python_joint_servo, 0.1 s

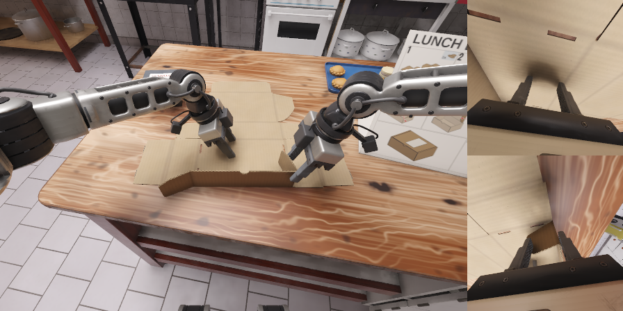R joints 96 47 -117 109 -83 52 -33, 409 -141 59, 1 31 -95, -100 1 0, 52. L joints 70 20 -87 71 -89 61 -46, 508 8 18, -1 -43 -90, 100 -2 0, 50. Torso joints 414. Base. Head 0 52. Camera 114 0 470, 62 0 -78, 0 -100 0
right.servo_j([1.673, 0.821, -2.044, 1.901, -1.455, 0.901, -0.578])
right.gripper.move(0.052)
left.servo_j([1.221, 0.351, -1.518, 1.232, -1.545, 1.071, -0.799])
left.gripper.move(0.050)
torso.move(0.414)
base.move(0.000, 0.000, 0.000)
head.move(0.000, 0.901)

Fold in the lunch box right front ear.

right.servo_j([1.665, 0.776, -2.037, 1.901, -1.469, 0.892, -0.525])
right.gripper.move(0.045)
left.servo_j([1.205, 0.340, -1.534, 1.211, -1.557, 1.065, -0.810])
head.move(-0.001, 0.899)
